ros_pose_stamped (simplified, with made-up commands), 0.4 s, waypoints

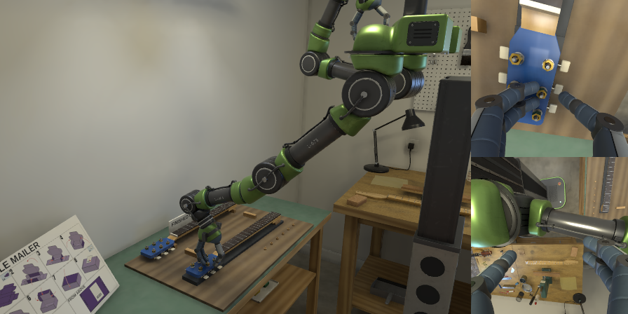R 222 -274 1747, -17 4 -98, 99 0 -17, 90, tips 0 -54 146, 12 53 147, -12 53 147. L 585 253 930, 0 0 -100, -100 -8 0, 25, tips 0 21 145, 12 -22 147, -12 -20 146. Base. Camera -156 1220 1672, 53 -81 -27, -84 -55 1
right_pose: {position: {x: 0.2223, y: -0.2735, z: 1.7472}, orientation: {x: -0.705, y: -0.704, z: 0.046, w: 0.076}}
right_gripper: {position: 0.0899}
right_thumb: {thumb_x: 0.0000, thumb_y: -0.0540, thumb_z: 0.1458}
right_index: {index_x: 0.0115, index_y: 0.0530, index_z: 0.1468}
right_middle: {middle_x: -0.0115, middle_y: 0.0530, middle_z: 0.1468}
left_pose: {position: {x: 0.5854, y: 0.2534, z: 0.9301}, orientation: {x: -0.736, y: 0.677, z: -0.001, w: 0.001}}
left_gripper: {position: 0.0248}
left_thumb: {thumb_x: 0.0000, thumb_y: 0.0209, thumb_z: 0.1454}
left_index: {index_x: 0.0115, index_y: -0.0219, index_z: 0.1466}
left_middle: {middle_x: -0.0115, middle_y: -0.0203, middle_z: 0.1461}
base: {forward: 0.0000, left: 0.0000, turn_left: 0.000}

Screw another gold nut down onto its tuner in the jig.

right_pose: {position: {x: 0.2225, y: -0.2737, z: 1.7471}, orientation: {x: -0.705, y: -0.704, z: 0.046, w: 0.076}}
right_gripper: {position: 0.0901}
right_thumb: {thumb_x: 0.0000, thumb_y: -0.0543, thumb_z: 0.1458}
right_index: {index_x: 0.0115, index_y: 0.0526, index_z: 0.1468}
right_middle: {middle_x: -0.0115, middle_y: 0.0526, middle_z: 0.1468}
left_pose: {position: {x: 0.5810, y: 0.2529, z: 0.9261}, orientation: {x: -0.736, y: 0.677, z: -0.001, w: 0.001}}
left_gripper: {position: 0.0245}
left_thumb: {thumb_x: 0.0000, thumb_y: 0.0208, thumb_z: 0.1453}
left_index: {index_x: 0.0115, index_y: -0.0201, index_z: 0.1465}
left_middle: {middle_x: -0.0115, middle_y: -0.0203, middle_z: 0.1464}
base: {forward: 0.0002, left: -0.0002, turn_left: -0.001}
